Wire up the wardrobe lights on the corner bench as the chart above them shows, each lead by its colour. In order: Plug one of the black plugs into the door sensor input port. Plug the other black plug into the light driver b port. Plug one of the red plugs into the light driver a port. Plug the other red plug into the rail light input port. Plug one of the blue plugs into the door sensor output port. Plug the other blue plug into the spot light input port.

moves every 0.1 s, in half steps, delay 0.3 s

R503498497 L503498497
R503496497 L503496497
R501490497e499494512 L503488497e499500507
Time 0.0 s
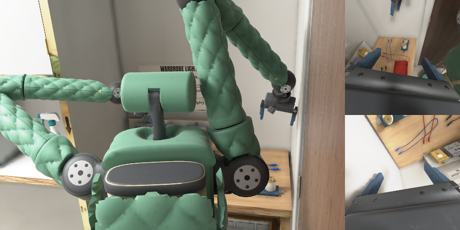C522 R597655593503590543408486537110e516521521 L487637583587550501483532407110e318591556

R502480499e500484511 L503478497e499488507
R503470497e501472513 L503468497e499478507
R503462497e501466513 L503462497e499472507
R503454497e497460512 L504454498e499466507
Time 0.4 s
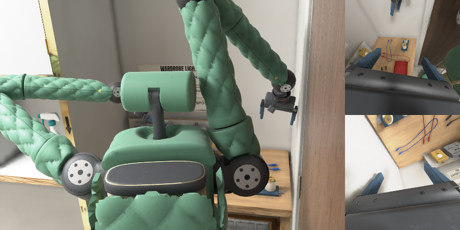C522 R596654593503590543408486537110e515520520 L487636583587549501483532407110e318590556

R504446498e490460511 L504446498e498462505
R503444497e487462510 L501444497e497464503
R501448497e490462511 L501448497e497466503
R501450497e496458511 L503450497e499464507
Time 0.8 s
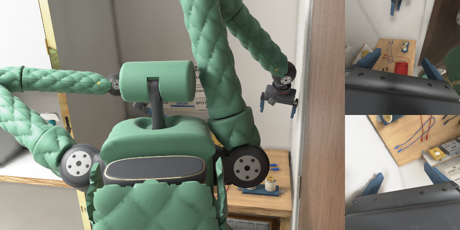C522 R597646593503590543408486537110e515513520 L487628583587549501483532407110e318583556

R501454497e501458513 L503454497e500464509
R504454498e501458513 L504452498e499464507
R504456498e499460512 L504452498e498466505
R503456497e497460512 L503454497e498466505
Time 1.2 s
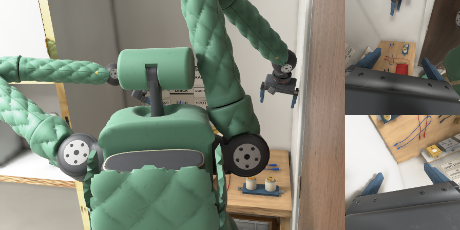C522 R596635593503590543408486537110e514504520 L487617583587549501483532407110e318573555

R502454495e497460512 L502454495e499466507
R503454497e499458513 L503454497e499464507
R501454497e499460512 L503454497e499464507
R503458497e499460513 L503456497e499466507
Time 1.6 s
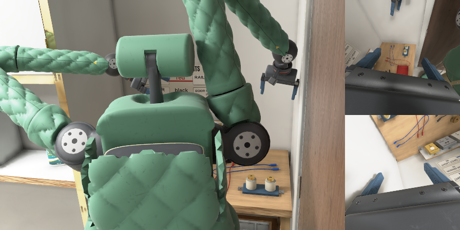C522 R597628593503590543408486537110e514495520 L487609584587549501483532407110e318564555

R504454498e499458512 L503452497e499464507
R504454498e499460512 L503454497e499466507
R503456497e499462512 L503456497e499468507
R503456497e497462512 L503456497e499468507
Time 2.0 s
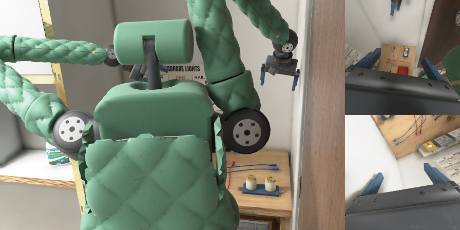C522 R597617593503590543408486537110e514486520 L487599583587549501483532407110e318555555

R503456497e497462512 L503456497e499468507
R503456497e497462512 L503456497e499466507
R503458497e499460513 L503456497e500468509
R503454497e499460513 L505454496e500466509
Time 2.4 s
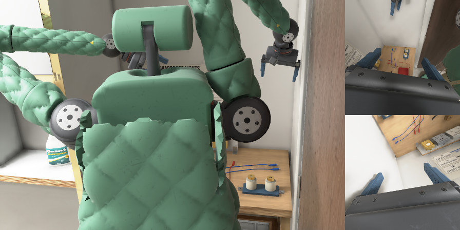C522 R597608593503590543408486537110e514477520 L487590583587549501483532407110e318546555

R503454497e499458512 L505452496e499464507
R503454497e499458512 L503454497e499464507
R503458497e502460514 L503458497e499468507
R501460497e505458515 L503458497e500466509
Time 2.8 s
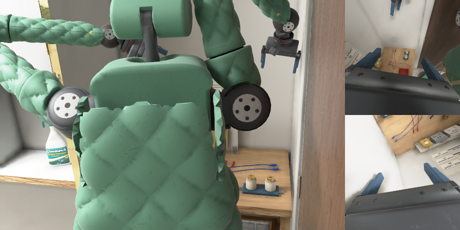C522 R597599593503590543408486537110e514468520 L487581583587549501483532407110e318537555

R501468497e512460517 L503466497e500468509
R503478497e509472516 L504478498e500482509
R505488498 L504488498
hold
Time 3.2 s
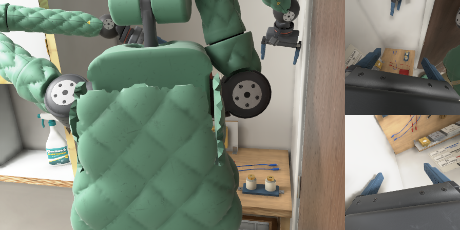C522 R596591593503590543408486537110e515459520 L487573583587549501483532407110e318528555

hold
L502496495
hold
hold
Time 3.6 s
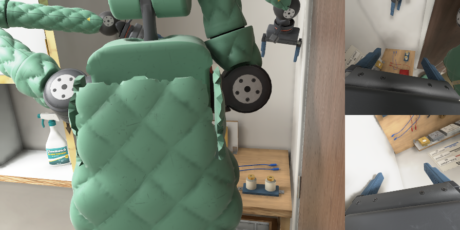C522 R597590593503590543408486537110e516455521 L487571584587549501483532407110e318524556

B499502501
B497506502
B493513504
B489520506
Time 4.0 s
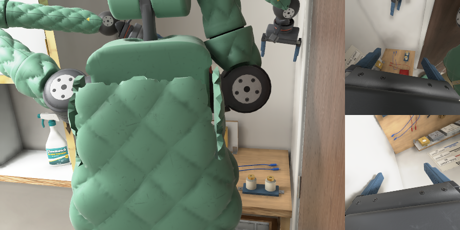C522 R596589593503590543408486537110e516455520 L486571583587549501483532407110e318524556

B486527508
B483533510
B480538512
B478542514
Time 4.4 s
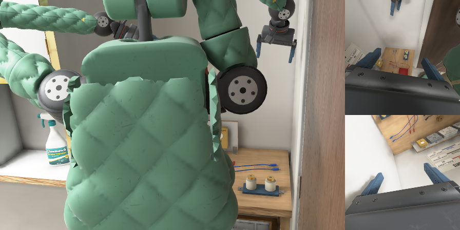C522 R590590592502590543408485535110e510455518 L480571581587550502484531406110e312525551

B476546515
B474550516
B472552516
B472552517
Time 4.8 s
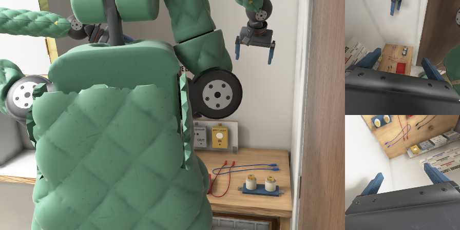C522 R568589587501590543406486532110e493455511 L458571572587549505487532406110e295525538

B472553517
B472553517
B473551516
B474549516
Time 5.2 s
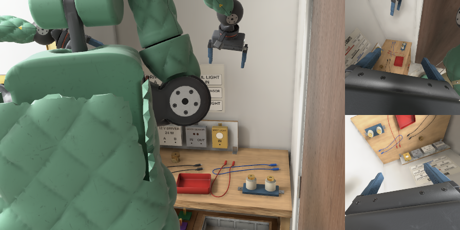C522 R541589581499590543405486528110e470455502 L433571561586549509492532406110e271525519

B476545514
B479541513
B482535511
B484530510
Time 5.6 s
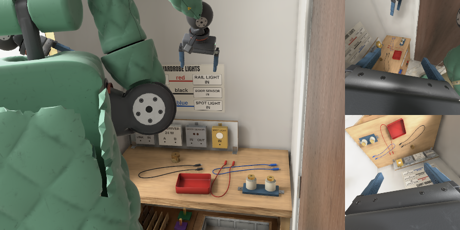C522 R515589573497590543404486523110e448455492 L407571548586549513496532405110e248524500

B487523508
B491517505
B495510503
hold
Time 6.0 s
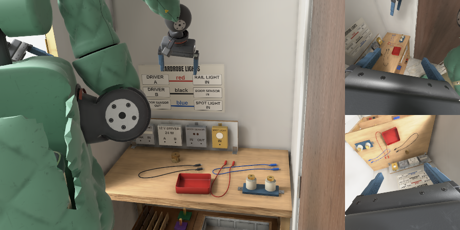C522 R498589567496590543403486520110e433454484 L391571539586549516499532405110e233523485

hold
hold
hold
hold
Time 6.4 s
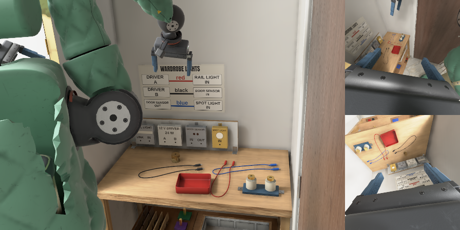C522 R494589566495590543403486520110e429454481 L387571537585549516500532405110e228523480

hold
hold
hold
hold
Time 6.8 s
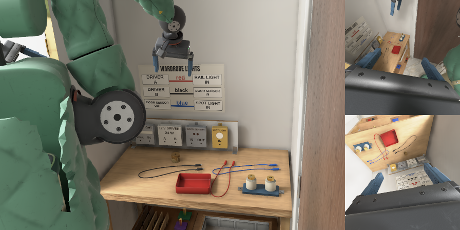C522 R494589566495590543403486520110e427455480 L388571537585549516500532405110e227524479

hold
R506508504499496498460e486508524 L506498499
R505516506499492494460e484514538
R506540519498482486460e491522572
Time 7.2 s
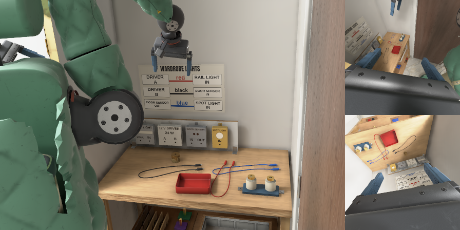C522 R494589566495590543403486520110e427455480 L387571537585549516500532405110e227524480

R512564532496474480460e498532604
R516586545493468475462e503544630
R521596552492466473500e518546630
R522600554490464474500e535544622
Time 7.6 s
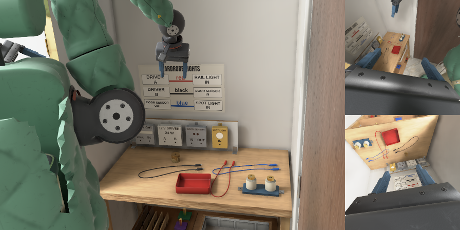C522 R495595569498591542401493511064e426456486 L387571537585549516500532405110e227525479

R523598551491464475500
R522596549491464475500
R519592546491464475500e498576617
R517592547489464476500e471596622
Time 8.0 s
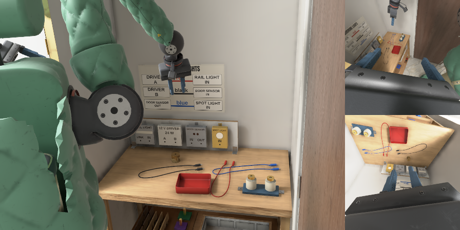C522 R498615580505593536402511486032e431464511 L387571537585549516500532405110e227524480

R514596551488464477500e462608622
R515598553488464477500e468612615
R517600554488462477500e472612604
R522600554486462478500e477614596
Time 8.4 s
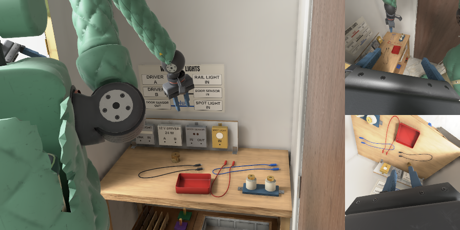C522 R502635591512594531412525460032e433477533 L388571536585550516500532405110e226525479

R523598551484462479500e479614586
R522596549484464479500e482614578
R519596548484464479500
R518596549483462481500
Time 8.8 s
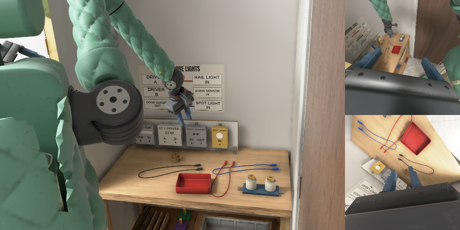C522 R504656603520595526430532436032e428499553 L387571537585549516500532405110e227524479

R516594550481462482500
R517596552481464482500e484628553
R519596553481464482500e477636547
R521596552479464483500e468650541
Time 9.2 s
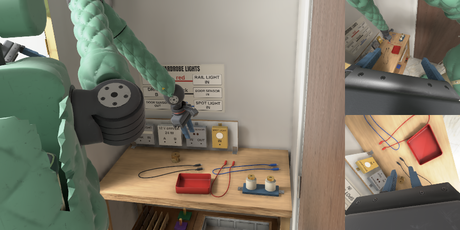C522 R508676614527594520454531417032e425520567 L387571537585549516500532405110e227524479

R519594548480464485500e459658531
R518594545480464485500e460662522
R516590541478464486500e464656514
R512580527478466486500e469638505
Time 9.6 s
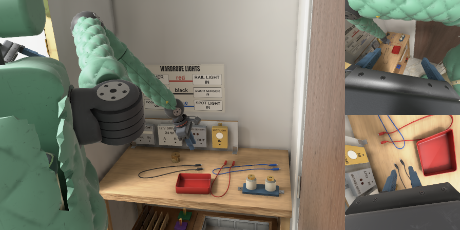C522 R511696625534593514481521404032e422545576 L387571537585549516500532405110e227524479

R508570514479468487500e477626502
R506546504485478491500e484588498
R504526498491486495500e490560498
R505510498
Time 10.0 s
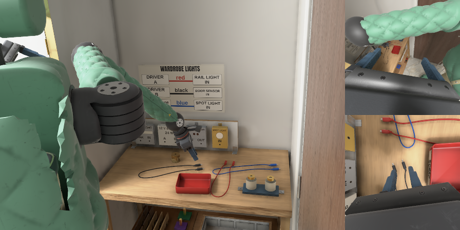C522 R513715633541591508507506400032e416572580 L387571537585549516500532405110e227524478

hold
hold
hold
hold
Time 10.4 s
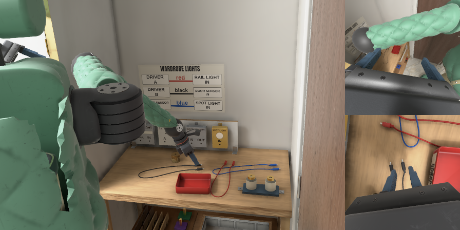C522 R514720633543590506516499401032e414582579 L387571537585549516500532405110e227524478

hold
R505498496
hold
R505496496
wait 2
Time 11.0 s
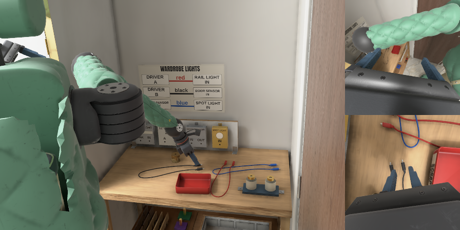C522 R514720633543590507516500401032e415581580 L387571537585549516500532405110e227524478

hold
R505502496
R507506497
R512514497
R514520498
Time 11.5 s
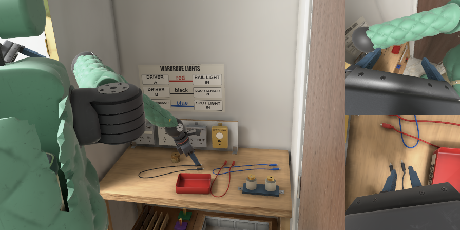C522 R514720633543590507516500401032e415581580 L387571537585549516500532405110e227524478

R513532499
R508536499
R505532496
R504520498e501536497
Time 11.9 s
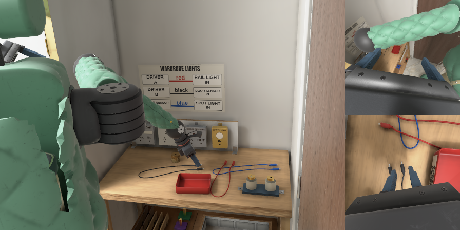C522 R516723633543590506516499401032e417584580 L387571537585549516500532405110e227524479

Re504526500
hold
R505498496
R503496497502500499468
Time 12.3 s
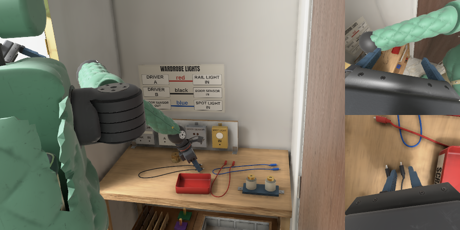C522 R516729633543590506516499401032e418589581 L387571537585549516500532405110e227524478

hold
hold
R504498498
hold
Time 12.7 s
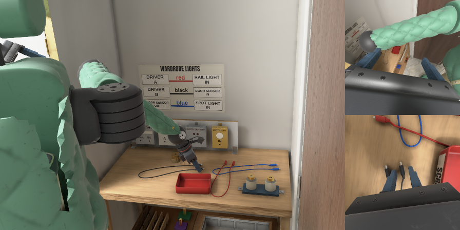C522 R516729633544590507516500401031e419589581 L387571537585549516500532405110e227524478

hold
R503488497
R504472498
R501446502500494500500
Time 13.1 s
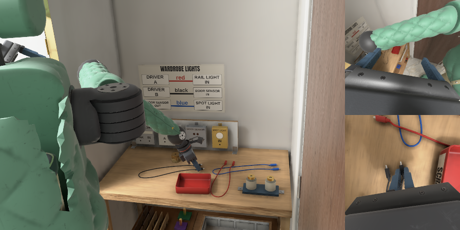C522 R516730633544590507516500401010e419589581 L387571537585549516500532405110e227524478

R500426509500486500500e497448499 Le498514514
R494428527501470502500e522428505
R488446547499456503500e551426510
R481470565498446501500e558450511
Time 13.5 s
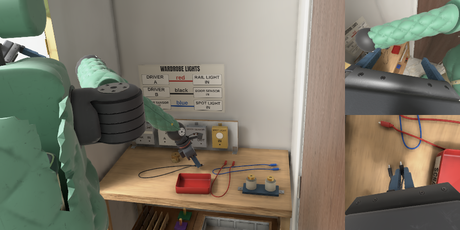C522 R516722633544590508519500402010e418585581 L387571537585549516500532405110e227524478

R478486573500442500500e558474511
R476496570501444502500e536498508
R480498557501452502500e509524505
R480496557501452502500e488542503
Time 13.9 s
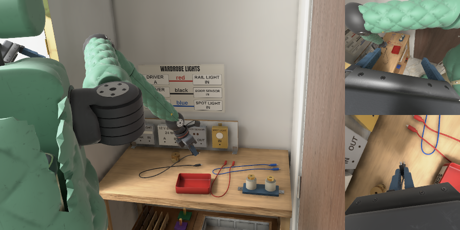C522 R512713644539590521549499413010e428566582 L387571537585549516500532405110e227524479

R478500564500444500500e470570502
R483506569502440499500e461598502
R493520567502440499500e475614502
R501526556502448499500e495608502 Le503508516
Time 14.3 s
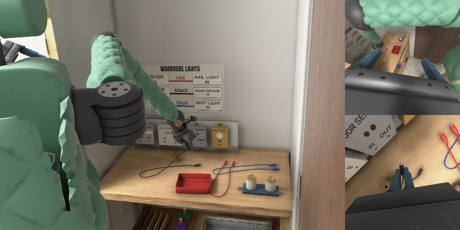C522 R508713658528590533576500435010e434564584 L387571537585549516500532405110e226525478

R509522535500466500500e508586503
R507514516501482502500e510558502
R504502505e510532502
Re504524500
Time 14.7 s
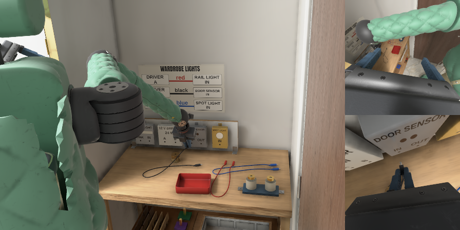C522 R506717671514590541595499469010e428581584 L387571537585549516500532405110e227524479

hold
hold
R503498497500498500500
R505500498
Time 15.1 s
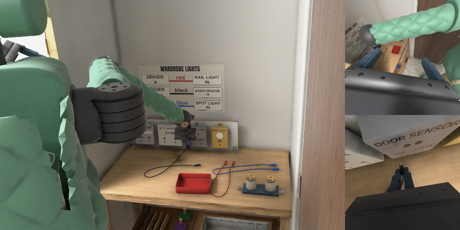C522 R506718673511590542596500473010e428586584 L387571537585549516500532405110e226524478

R509500500500500500500
R512500501e504532500
R512498503e499542498
R508500503e496542495
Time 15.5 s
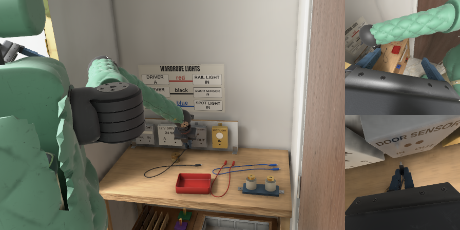C522 R506718673511590542597500474010e428587584 L387571537585549516500532405110e227524478

R507498506502500499500e506532499
R508498508e511524500
R510498507
R508498508
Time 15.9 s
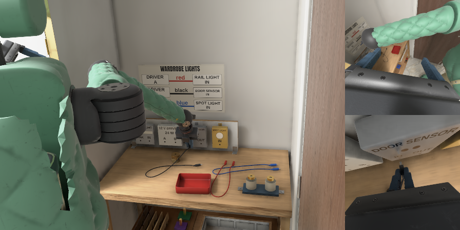C522 R508718675511590542597500474010e427591583 L387571537585549516500532405110e226524478

R506500508
R504498509
R506498508
R507498510
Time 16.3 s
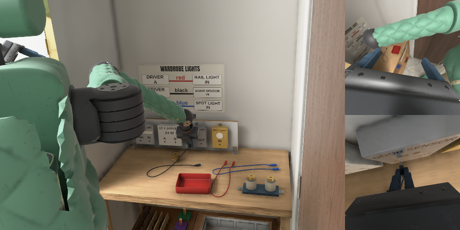C522 R509718677512590542597500474010e429592583 L387571537585549516500532405110e227524478

R508498512
R508498514
R509498516
R510498517
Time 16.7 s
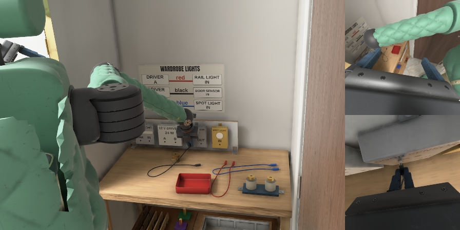C522 R509718678511590542597500474010e430593584 L387571536585549516500532405110e227524478

R509498516
R502498499502500499500
hold
hold
